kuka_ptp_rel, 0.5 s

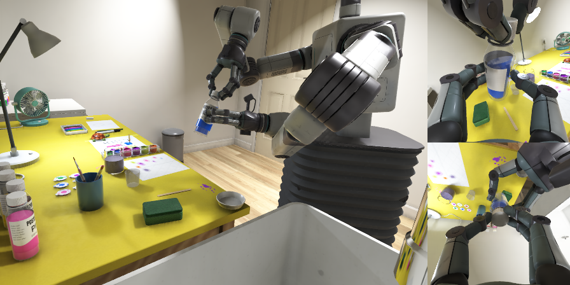R joints 79 -5 -60 89 -126 95 111, 456 228 311, 27 37 -89, -84 54 -4, 19, tips 0 -18 145, 12 16 146, -12 20 146. L joints 73 61 -125 132 -50 -104 -170, 474 259 242, 96 25 8, 27 -92 -30, 36, tips 0 27 145, 12 -26 146, -12 -26 146. Torso joints 237. Camera 365 1015 404, 11 -95 -30, -99 -14 6

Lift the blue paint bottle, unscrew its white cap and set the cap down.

R: PTP_REL {A1 6.25, A2 2.27, A3 -5.69, A4 -0.97, A5 7.00, A6 -5.19, A7 -43.39}
R: GRIP(4.4)
L: GRIP(21.6)
